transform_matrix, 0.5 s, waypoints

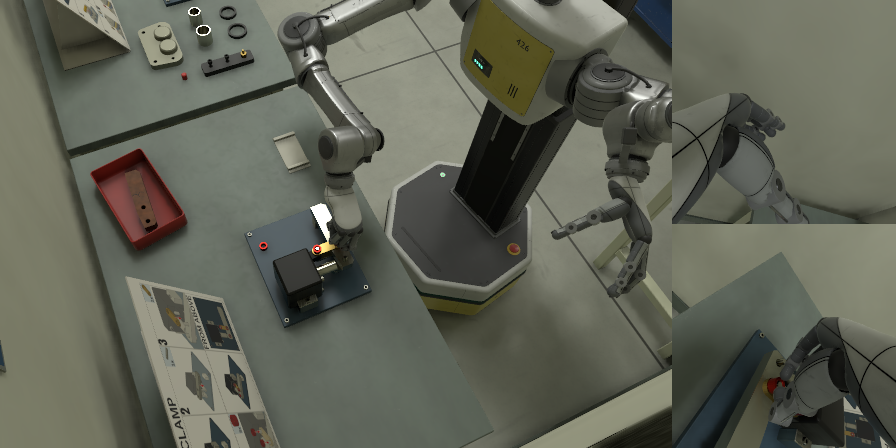R 639 76 87, 32 -6 -95, 20 98 1, 2, tips 17 37 123, 19 64 124, 7 47 69, -11 45 61. L 448 479 441, 89 2 -45, 10 -98 15, 104, tips 9 10 133, 25 -112 135, 6 -113 135, -11 -113 131. Base. Camera 1030 559 1282, -30 -38 -87, -81 59 3
right matrix: -0.928 0.198 0.316 0.639 0.189 0.980 -0.058 0.076 -0.321 0.006 -0.947 0.087; gripper: 0.002; thumb: 0.017 0.037 0.123; index: 0.019 0.064 0.124; middle: 0.007 0.047 0.069; ring: -0.011 0.045 0.061
left matrix: 0.441 0.096 0.892 0.448 0.181 -0.983 0.017 0.479 0.879 0.154 -0.451 0.441; gripper: 0.104; thumb: 0.009 0.010 0.133; index: 0.025 -0.112 0.135; middle: 0.006 -0.113 0.135; ring: -0.011 -0.113 0.131
base: 0.000 0.000 0.000

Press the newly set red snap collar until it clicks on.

right matrix: -0.929 0.197 0.314 0.639 0.187 0.980 -0.060 0.075 -0.320 0.003 -0.948 0.090; gripper: 0.000; thumb: 0.019 0.060 0.113; index: 0.022 0.043 0.112; middle: 0.007 0.048 0.068; ring: -0.011 0.047 0.061
